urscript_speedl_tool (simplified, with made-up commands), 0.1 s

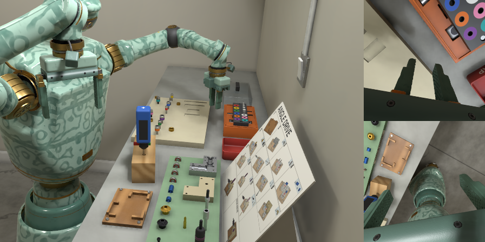R -235 319 780, 0 100 0, -83 0 -56, 110. L 152 522 1361, 1 100 1, 52 0 -85, 29. Base. Camera 631, 2 40 92, 100 -4 0

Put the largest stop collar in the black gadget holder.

right: speedl(in_tool([0.000, 0.000, 0.000, 0.00, 0.00, 0.00]), a=5)
right: rq_move(0)
left: speedl(in_tool([-0.183, 0.002, 0.004, -0.05, 0.00, 1.39]), a=5)
left: rq_move(187)
set_base([0.000, 0.000, 0.00])
